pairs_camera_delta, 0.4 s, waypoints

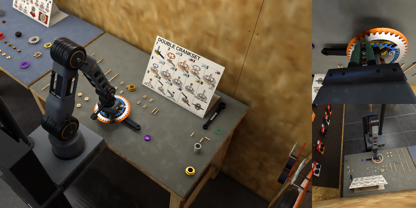R -233 57 1499, 0 63 78, -90 -33 28, 14. Base. Camera 1273, 0 -63 -78

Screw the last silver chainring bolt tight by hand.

position x=+8 y=+1 z=-1 rotation rx=+0.0 ry=-19.5 rz=-24.0 | base forward=+0 left=+0 turn_left=+0.0
